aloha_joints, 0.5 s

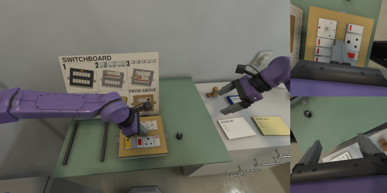R joints 147 91 44 111 86 99 -85, 443 -351 134, 13 48 -87, 97 -26 1, 94. L joints 107 39 73 127 83 59 -20, 361 -12 59, 1 -46 -89, -100 -2 0, 0. Torso joints 740. Base. Camera 128 -4 553, 65 -4 -76, -6 -100 0
[1.859, 0.682, 1.273, 2.222, 1.444, 1.023, -0.346, 0.00, 2.558, 1.594, 0.767, 1.932, 1.507, 1.728, -1.478, 1.00, 0.740, 0.000, 0.000, 0.000]

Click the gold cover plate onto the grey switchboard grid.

[1.836, 0.672, 1.250, 2.212, 1.416, 0.998, -0.329, 0.00, 2.554, 1.582, 0.762, 1.923, 1.518, 1.720, -1.480, 1.00, 0.739, 0.000, 0.000, 0.000]
